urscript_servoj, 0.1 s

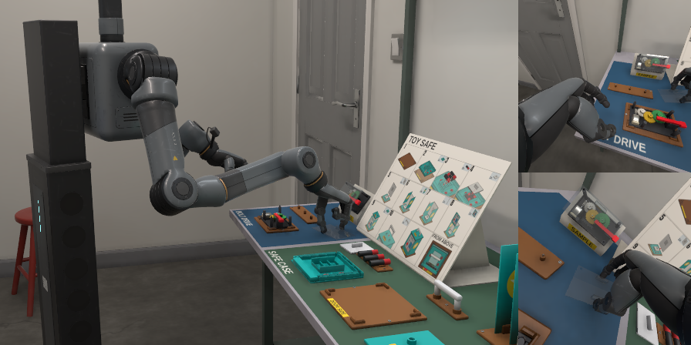R joints -9 26 -2 110 11 -64 25, 508 -386 18, 2 0 -100, 97 -25 2, 26, tips 16 17 124, 26 76 125, 6 44 70, -13 40 62. L joints 48 35 -94 124 -4 -77 142, 394 -109 88, 9 -57 -82, -96 -26 7, 21, tips 17 -20 124, 26 -72 125, 6 -44 74, -13 -40 66. Torso joints 637. Base. Camera -514 -1567 508, 54 82 -21, 84 -55 0
servoj([-0.1511, 0.4503, -0.0315, 1.9175, 0.1847, -1.1089, 0.4327]) # right
rq_move(185) # right
set_thumb([0.016, 0.017, 0.124]) # right
set_index([0.026, 0.076, 0.125]) # right
set_middle([0.006, 0.044, 0.070]) # right
set_ring([-0.013, 0.040, 0.062]) # right
servoj([0.8344, 0.6023, -1.6367, 2.1600, -0.0665, -1.3442, 2.4701]) # left
rq_move(199) # left
set_thumb([0.017, -0.020, 0.124]) # left
set_index([0.026, -0.072, 0.125]) # left
set_middle([0.006, -0.044, 0.074]) # left
set_ring([-0.013, -0.040, 0.066]) # left
set_torso([0.637])
set_base([0.000, 0.000, 0.0000])

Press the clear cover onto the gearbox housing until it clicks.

servoj([-0.1480, 0.4549, -0.0273, 1.9298, 0.1906, -1.1253, 0.4325]) # right
rq_move(224) # right
set_thumb([0.017, 0.029, 0.122]) # right
set_index([0.025, 0.065, 0.123]) # right
set_middle([0.006, 0.044, 0.068]) # right
set_ring([-0.013, 0.040, 0.060]) # right
set_ring([-0.013, -0.041, 0.066]) # left
set_base([0.000, 0.000, -0.0002])
